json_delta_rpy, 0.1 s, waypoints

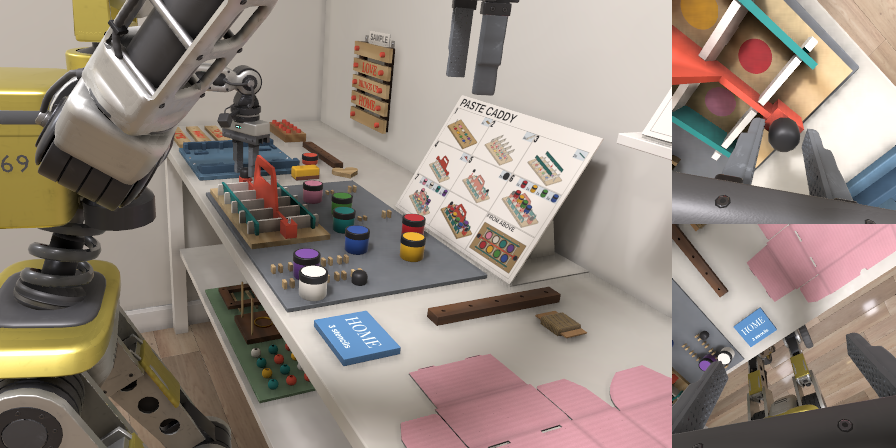R 420 -200 407, 0 0 -100, -19 -98 0, 110. L 255 582 67, 0 0 -100, -63 78 0, 36. Base. Camera 131 -798 487, 23 90 -37, 97 -23 6

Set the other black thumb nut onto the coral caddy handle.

{"right": {"position": {"x": -0.4, "y": -0.3, "z": 0.4}, "rotation": {"roll": 0.1, "pitch": -0.1, "yaw": 0.3}}, "left": {"position": {"x": 17.4, "y": -23.1, "z": 41.2}, "rotation": {"roll": 0.0, "pitch": 0.0, "yaw": 0.8}}, "base": {"forward": 0.2, "left": -0.1, "turn_left": 0.0}}
